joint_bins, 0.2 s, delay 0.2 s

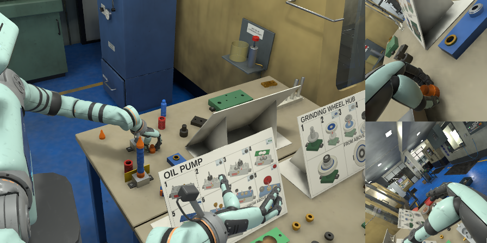R joints -2 76 30 123 83 -42 118, 455 -358 1327, 58 81 -7, 81 -59 -7, 81, tips 13 -10 103, 18 89 104, 3 90 105. L joints 23 47 -33 101 44 -80 77, 492 294 876, 0 0 -100, -98 -21 0, 20, tips 13 -22 104, 20 -54 105, 5 -55 105. Torso joints 339. Base. Camera 148 -716 1788, 34 74 -59, 92 -38 6

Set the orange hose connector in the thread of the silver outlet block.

128 128 128 128 128 128 128 255 128 128 128 128 128 128 128 128 128 128 135 141 150 148 88 159 15 128 128 128 128 128 128 128 128 128 128 128 128 128
